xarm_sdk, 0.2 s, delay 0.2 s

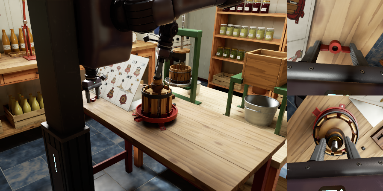R 350 -55 236, -15 15 -98, 71 71 0, 41. L 256 349 14, 0 0 -100, -98 -18 0, 65. Base. Camera -487 -757 564, 67 64 -38, 69 -73 1
right.set_servo_cartesian([349.6, -55.5, 236.2, -179.9, -12.5, 135.1])
right.set_gripper_position(318)
left.set_servo_cartesian([256.0, 349.2, 14.2, -179.9, 0.1, -79.4])
left.set_gripper_position(499)
base.move(0.0, 0.0, 0.0)

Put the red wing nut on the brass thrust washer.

right.set_servo_cartesian([349.7, -56.5, 239.9, -180.0, -12.5, 135.1])
right.set_gripper_position(317)
left.set_servo_cartesian([256.0, 349.5, 14.9, -180.0, 0.0, -79.4])
left.set_gripper_position(414)
base.move(-0.1, 0.1, 0.0)
